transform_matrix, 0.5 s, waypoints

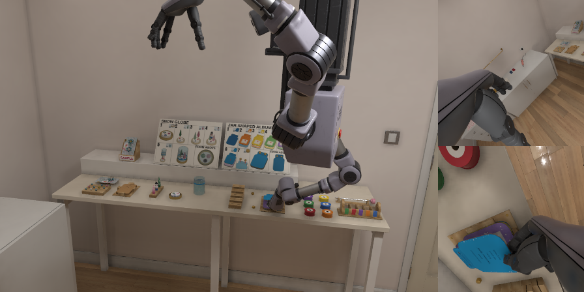R 234 -460 922, 62 -74 -27, -15 22 -96, 0, tips 15 42 124, 21 53 125, 5 52 124, -12 43 56, -28 40 51. L 293 484 1753, 0 0 -100, -100 0 0, 96, tips 15 12 123, 26 -105 124, 5 -106 125, -16 -106 122, -40 -102 103. Base. Camera -166 1358 1783, 35 -89 -29, -93 -37 2
right matrix: -0.768 -0.149 0.622 0.234 -0.639 0.223 -0.736 -0.460 -0.029 -0.963 -0.266 0.922; gripper: 0.000; thumb: 0.015 0.042 0.124; index: 0.021 0.053 0.125; middle: 0.005 0.052 0.124; ring: -0.012 0.043 0.056; little: -0.028 0.040 0.051
left matrix: 0.000 -1.000 0.000 0.293 -1.000 0.000 0.000 0.484 0.000 0.000 -1.000 1.753; gripper: 0.096; thumb: 0.015 0.012 0.123; index: 0.026 -0.105 0.124; middle: 0.005 -0.106 0.125; ring: -0.016 -0.106 0.122; little: -0.040 -0.102 0.103
base: 0.000 0.000 0.000

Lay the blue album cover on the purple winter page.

right matrix: -0.774 -0.134 0.619 0.235 -0.633 0.188 -0.751 -0.460 -0.016 -0.973 -0.231 0.916; thumb: 0.021 0.072 0.108; index: 0.020 0.036 0.117; middle: 0.005 0.039 0.116; little: -0.027 0.039 0.051
